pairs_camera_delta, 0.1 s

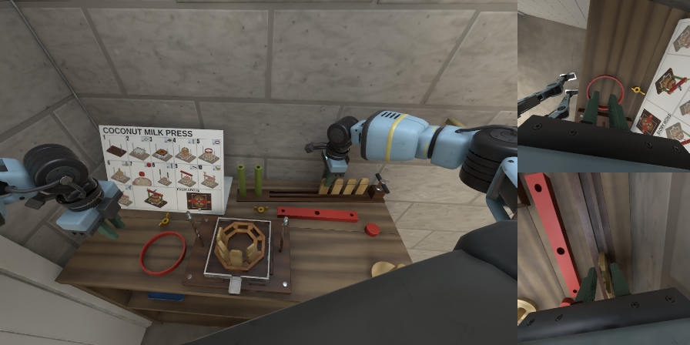R 246 28 715, 0 71 71, 0 -71 71, 26. L -356 142 489, -2 72 70, 8 -69 72, 18. Base. Head -16 45. Camera 618, 0 -71 -71

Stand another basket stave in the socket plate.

R: position x=-1 y=+2 z=+2 rotation rx=+0.0 ry=-0.3 rz=+0.3 | L: position x=+0 y=+0 z=+0
